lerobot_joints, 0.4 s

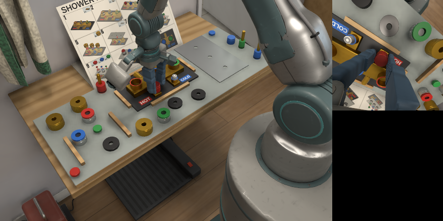R joints -10 38 115 0 28 -10, 510 82 65, -1 0 -100, -32 95 1, 31. Torso joints 185. Camera -152 469 773, 57 -38 -73, -58 -81 -4
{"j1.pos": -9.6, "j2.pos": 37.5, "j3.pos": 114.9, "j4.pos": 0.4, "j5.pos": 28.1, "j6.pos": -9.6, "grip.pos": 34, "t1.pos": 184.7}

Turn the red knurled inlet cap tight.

{"j1.pos": -9.3, "j2.pos": 38.3, "j3.pos": 113.1, "j4.pos": 0.2, "j5.pos": 28.3, "j6.pos": 47.2, "grip.pos": 23, "t1.pos": 184.7}
